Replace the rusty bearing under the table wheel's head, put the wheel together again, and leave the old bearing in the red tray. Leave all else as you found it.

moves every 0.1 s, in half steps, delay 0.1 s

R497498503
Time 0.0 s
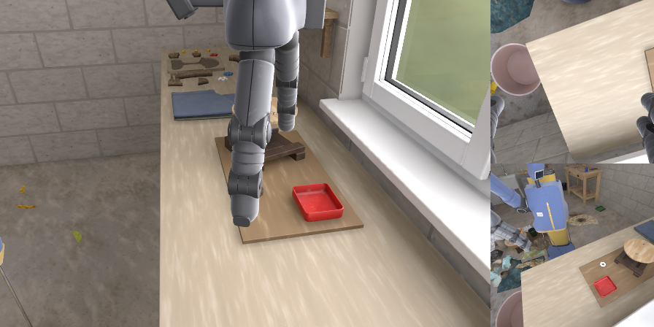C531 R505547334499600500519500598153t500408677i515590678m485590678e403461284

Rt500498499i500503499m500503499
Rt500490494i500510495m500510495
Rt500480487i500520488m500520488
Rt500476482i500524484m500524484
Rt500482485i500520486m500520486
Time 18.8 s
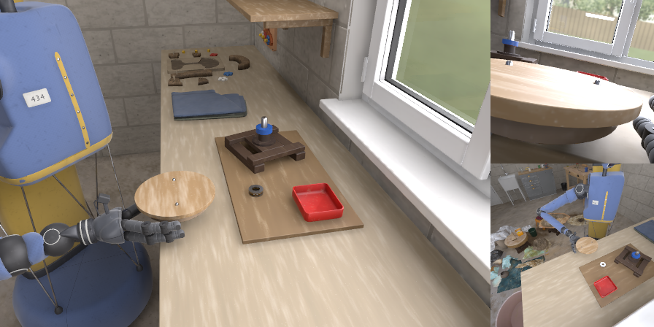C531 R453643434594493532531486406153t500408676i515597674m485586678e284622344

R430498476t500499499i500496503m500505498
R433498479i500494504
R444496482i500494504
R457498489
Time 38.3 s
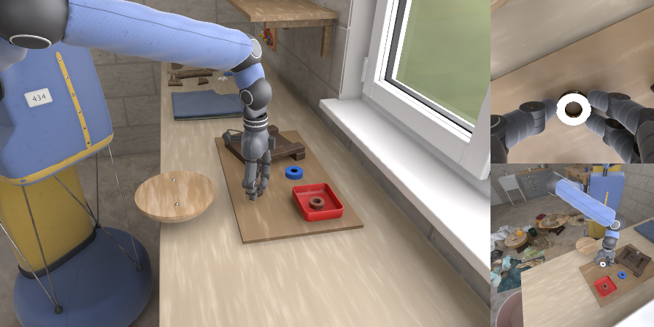C531 R507643458500600500528500596034t500471677i515527678m485527678e418521402

Rt500512497i500492498m500491498
hold
R500492503t500511497i500492498m500491498
R500482503
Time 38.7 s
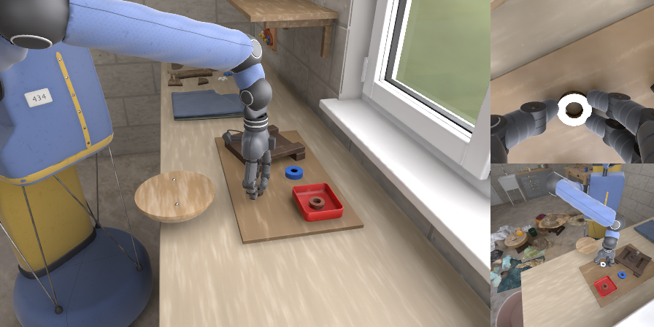C531 R507643458500600500528500596031t500473676i515526677m485526678e418521402

R499464504500502500500e495480509
R499446510500508500500
R502428528500514500500
R504420546499522502500
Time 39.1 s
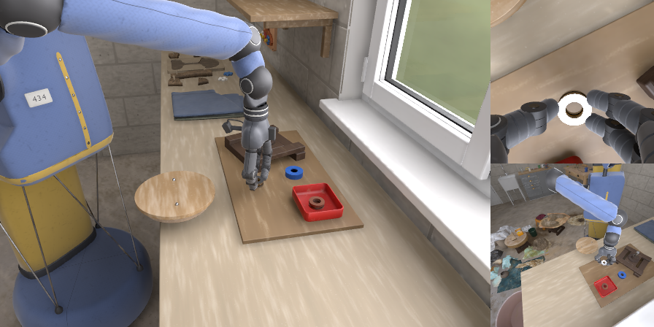C531 R507635460501600500532499595031t500473676i515526677m485526678e417517403

R509424566499528502500e513468552
R511432579500530500500e512452569
R510442589500532500500e516460573
R510448591500532500500e522476569
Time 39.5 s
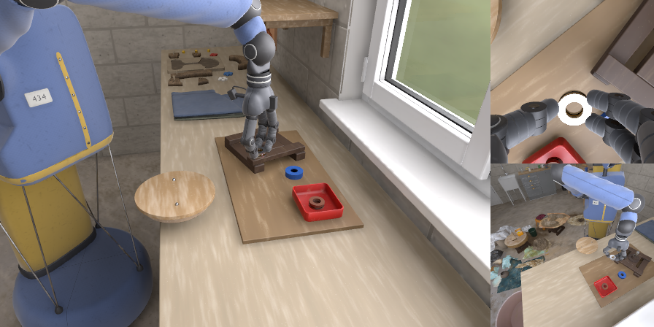C531 R509619474500600500551500586031t500473676i515526677m485526678e418508414

R510458594502534501500e519472578
R511462597500534500500e519478581
R511468600500530500500e526496576
R511476600500528500500e524494579
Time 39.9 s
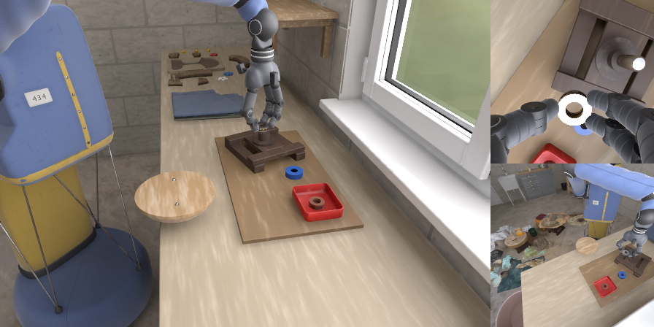C531 R511610494500600499571501571031t500473676i515526677m485526678e421501431

R510484591500524500500e517488581
R509490580500520500500e516498567
R506502553501512498500e517512539
R502510528501506498500
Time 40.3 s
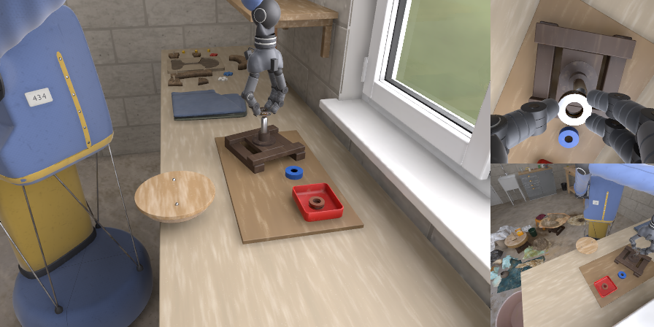C531 R513608511499600499581501558031t500473676i515526677m485526678e425499447

R499508510
hold
hold
hold
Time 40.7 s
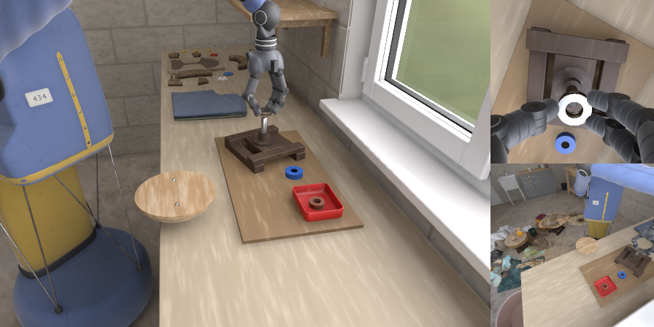C531 R514610515500600500583500556031t500473676i515526677m485526678e427501450

R497502500
R496508499
R496512499
R494512500
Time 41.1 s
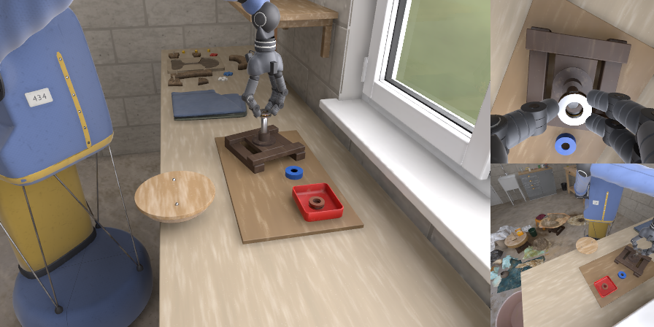C531 R514611515500600500583500556031t500473676i515526677m485526678e427501449

R496514502m500490497
R497516500
R499524502
R499534502
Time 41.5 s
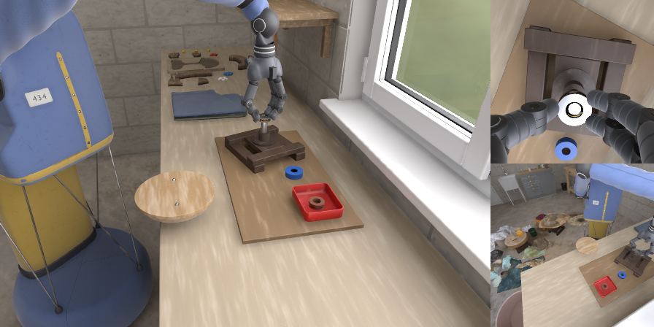C531 R513615515500600500583500556030t500473676i515526677m485526678e428503448

R499538502
R499536502e513522498
R497526500e508514499
R497514500
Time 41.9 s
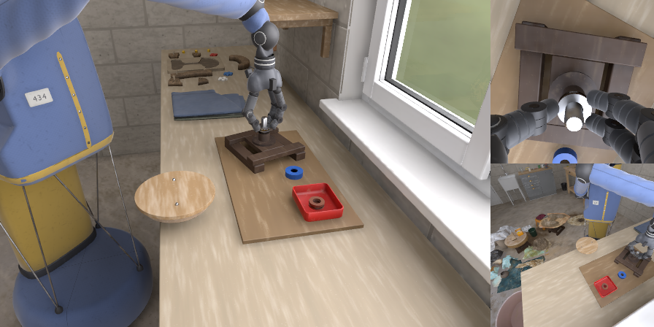C531 R513624515500600500583500556030t500473676i515526677m485526678e430508447

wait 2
Rt500508498i500495499m500493498
R499498502t500503499i500498499m500498499
R499494502t500499500i500501500m500501500
R499490502t500498500i500502500m500502500
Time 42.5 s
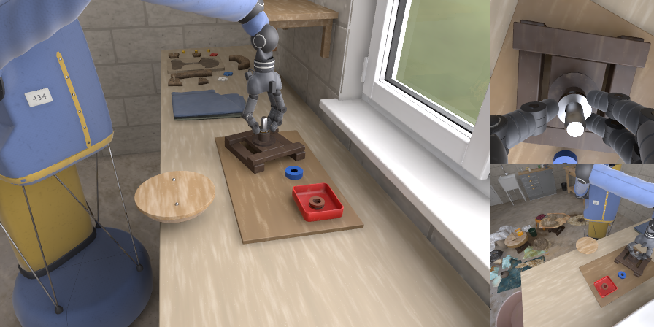C531 R513625515500600500583500556031t500473676i515526678m485526678e431509446

R499476502t500497500i500503500m500503500
R500464497t500496500i500504500m500504500
R509470484t500488500i500512500m500512500
R519488466t500481500i500520500m500519500
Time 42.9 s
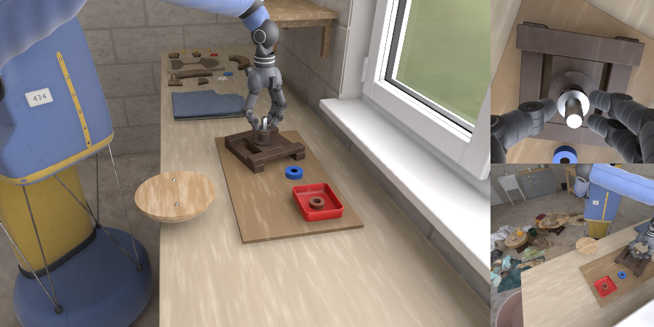C531 R514620515500600500583500556037t500469676i515529678m485530678e430506446

R535510445t500478500i500522500m500521500
R545526428e510524485
R551534417t500492500e512528486
R553534416500502500500e515534486
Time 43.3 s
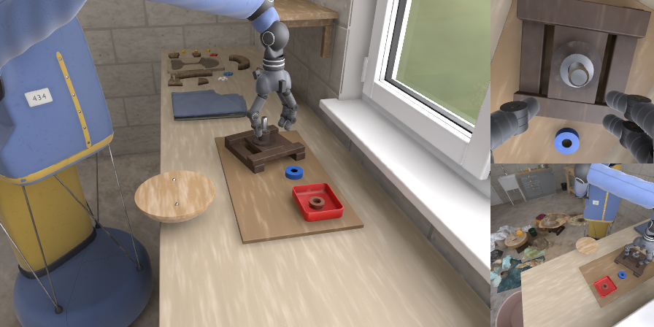C531 R519621506500600500583500556076t500450677i515548678m485548678e430509444

R551536417e516538488
R546536423m500501500
R533536444
R521532467
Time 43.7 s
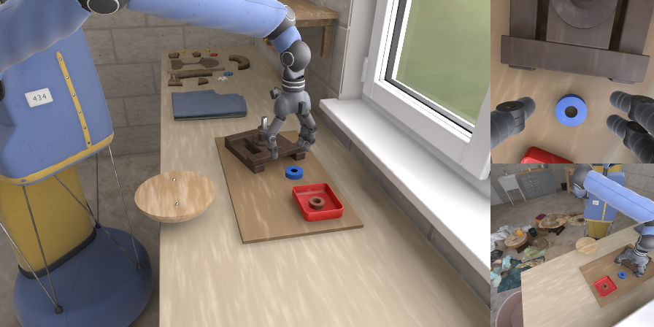C531 R531629487499600501583501556085t500445677i515553678m485553678e433516441

R509518487
hold
hold
hold
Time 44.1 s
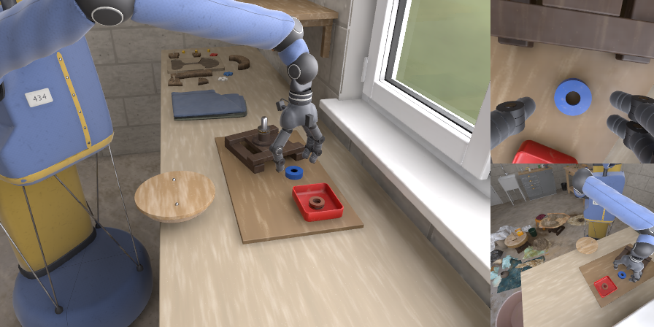C531 R535635481499600500583500556085t500445677i515553678m485553678e435519440

R497510503t500504500i500496500m500496500
R497522503t500512500i500488500m500488500
R497528503t500512500i500488500m500488500
R497524503t500512500i500488500m500488500
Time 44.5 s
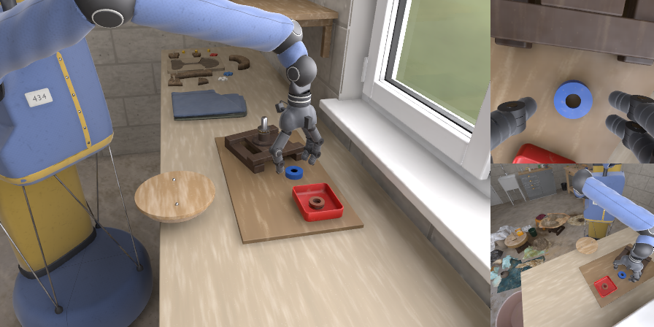C531 R535637481499600500583500556082t500447677i515551678m485552678e435521440

R497520503t500512500i500488500m500488500
R499514502t500512500i500488500m500488500
R499506502t500501500i500499500m500499500
R499500502t500504499i500497500m500497499
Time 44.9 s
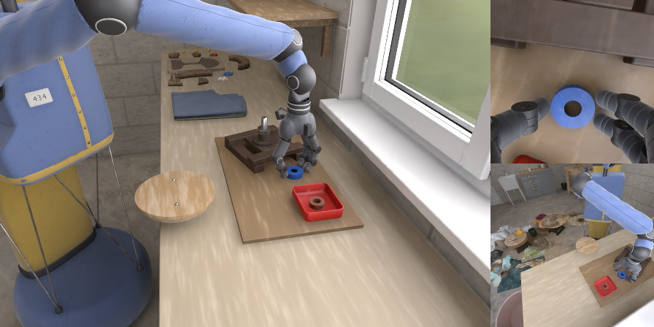C531 R535642481499600500583500556048t500465677i515534678m485535678e436524439

Rt500507498i500496499m500496499
Rt500509498i500493499m500493499
hold
R499490502i500493499m500494499
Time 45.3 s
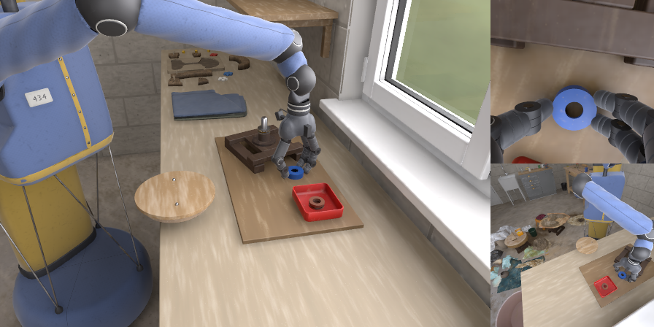C531 R535643481500600500583500556044t500467676i515533678m485533678e436524439

R497480503t500507499m500494499
R495466506e495482509
R491454513t500508498i500494499e492474512
R479440533e488466514
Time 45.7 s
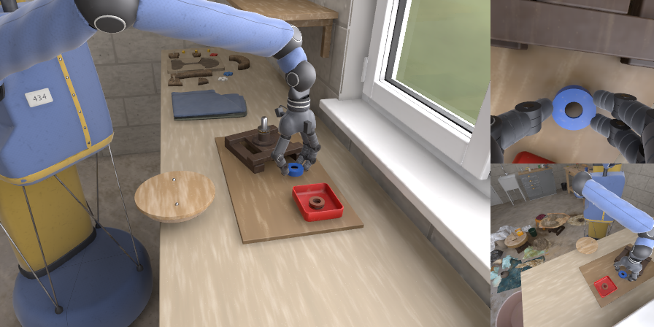C531 R535639481500600500583500556043t500467677i515532678m485532678e435521439

R469432550e484460515
R461428559
R460428564
R459428565
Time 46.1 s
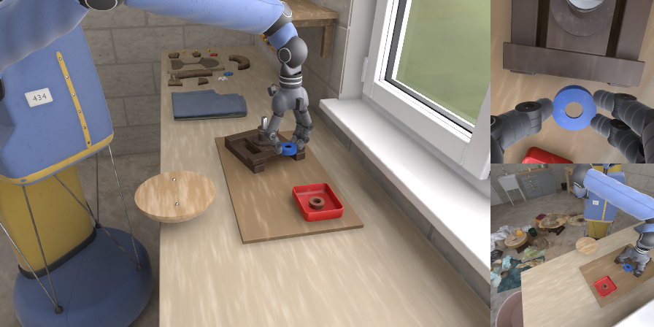C531 R529625491500600500583500556043t500467676i515533678m485532678e431512442

R459430565
R459434565500498500500e480460525
R460440564e482464527
R463460558e490478520
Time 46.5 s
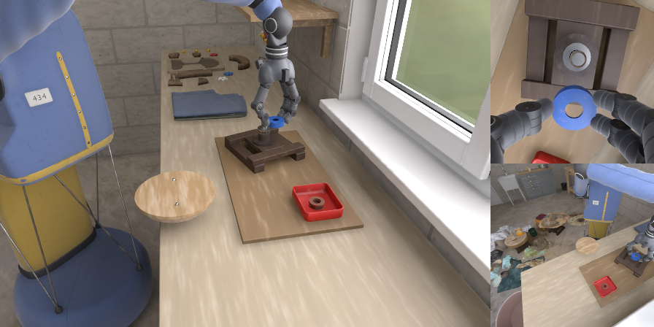C531 R520611504501600500583500556043t500467676i515533678m485532678e427502446

R470484546
R482510527
R491522513
R495516506
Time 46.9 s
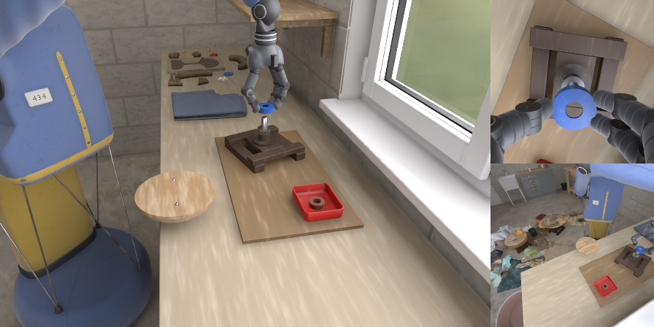C531 R514607514501600499583500556043t500467676i515533678m485532678e425499449

R497504503
hold
hold
R497504500
R497510500
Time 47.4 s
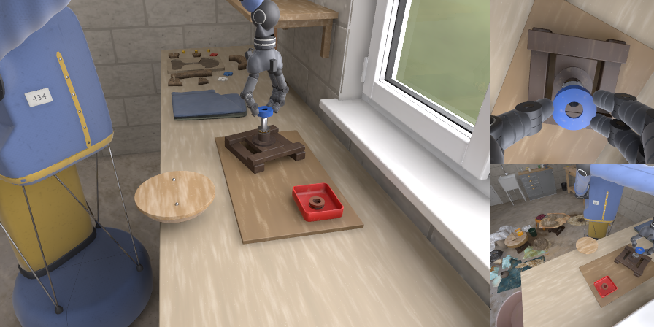C531 R514609515500600500583500556043t500467676i515533678m485532678e426500449

R499512502
R500512500
R499514502
R497516500
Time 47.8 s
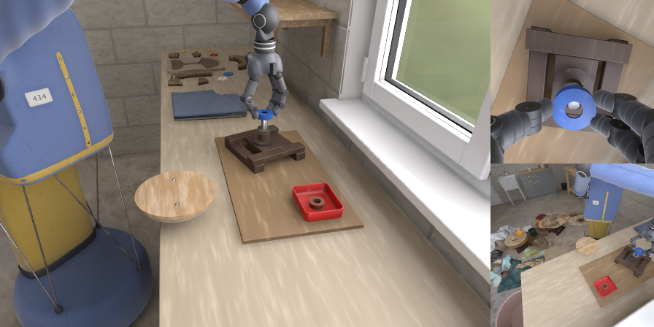C531 R514612515500600500583500556043t500467676i515533678m485532678e427502448

R499522502
R499532502
R499536502e511522496
R499536502e511520496
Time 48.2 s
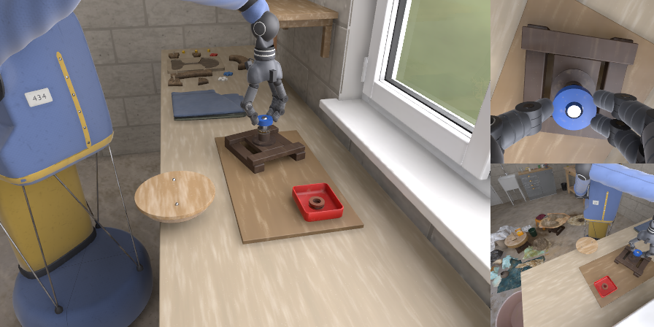C531 R513618515500600500583500556043t500467676i515533678m485532678e429505447

R497526500e510518495
R497516500e507514495
hold
hold
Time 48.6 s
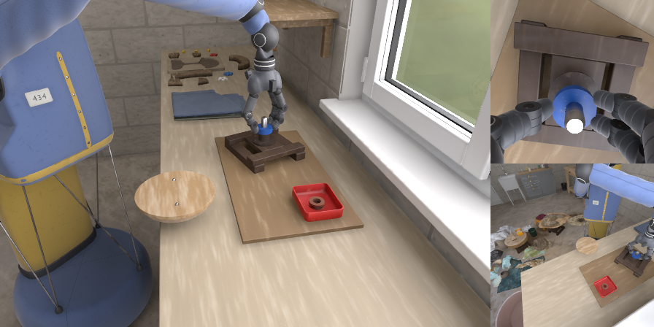C531 R513624515500600500583500556043t500467676i515533678m485532678e431508446

hold
Rt500503499i500497499m500497499
R499498502t500500501i500500501m500500501
R499496502t500499500i500502500m500502500
R499490502t500497500i500503500m500503500
R499474502t500496500i500504500m500504500
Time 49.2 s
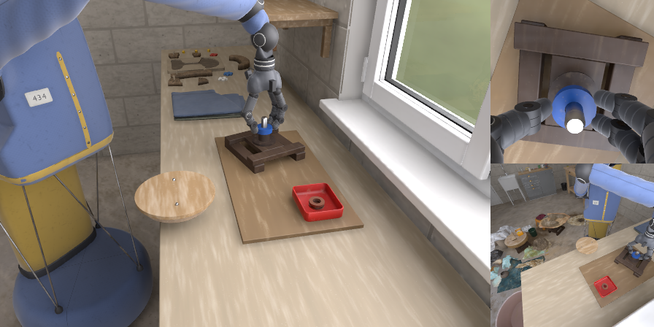C531 R513624515500600500583500556045t500466677i515534679m485533678e430508446

R497456500501500498500t500492500i500508500m500508500
R492436493507502498500t500485500i500515500m500515500
R483422485514502496500t500478500i500521500m500522500e465466446
R470420471519502493500t500474500i500526500m500526500e446460410
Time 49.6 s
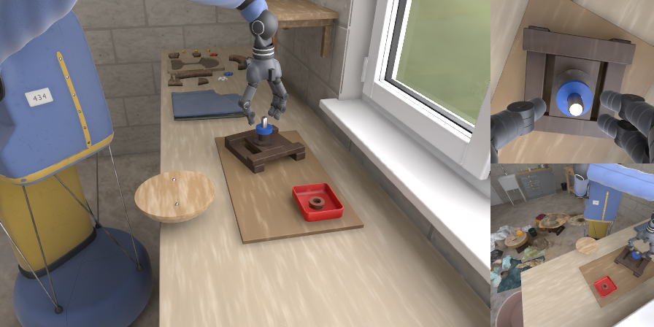C531 R513613514501600503583497556068t500455677i515545678m485544678e428504444

R455422458524502491500t500476500i500527500m500527500e435474377
R444436448525502493500t500473499i500528499m500526499e434498357
R443454444527504494500t500475500i500522499m500527498e434518354
R441466443525504496500t500475497i500519497m500523496
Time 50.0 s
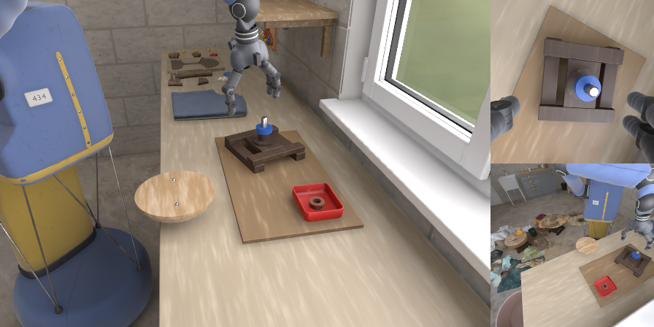C531 R504599507507598517583484553124t500427677i515574679m485573679e414498420

R440474444527504497500i500515496
R440480444528504495500t500495498
R440486442528506498500t500497498e420564366
R440492442528508498500e414568374
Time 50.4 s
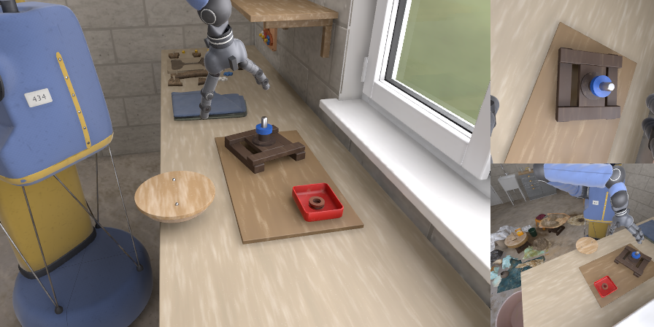C531 R492593494513592536584471546153t500404675i515594675m485595675e398506389

R438496443531508498500e407580379
R437500442531510498500e400590383
R436502439531512498500e394596391
R438506440533514499500e387600401
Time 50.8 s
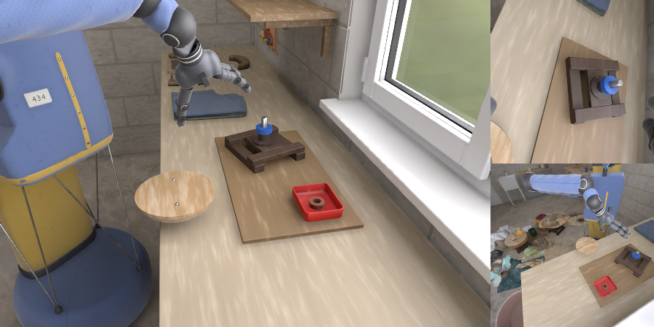C531 R478592482518582554586460532153t500402673i515596675m485596675e377522363

R440510442533516499500e381602411
R440514442533518499500m500501500e373602423
R438514443533518499500e367600434
R440518444533520499500e362598445
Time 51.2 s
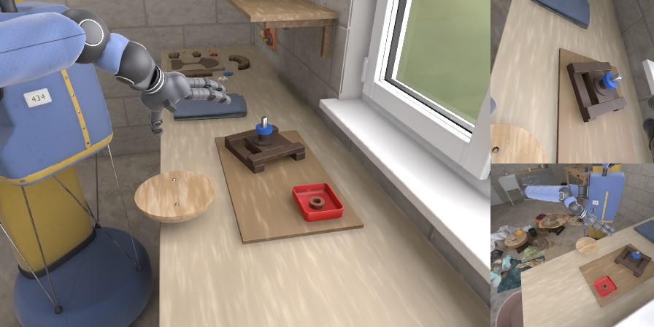C531 R463594467529565570588453508153t500401673i515596675m485597675e351542344

R441520443533524499500e356596458
R441524443531526498500e348588470
R441528446531526498500
R443530447531526498500
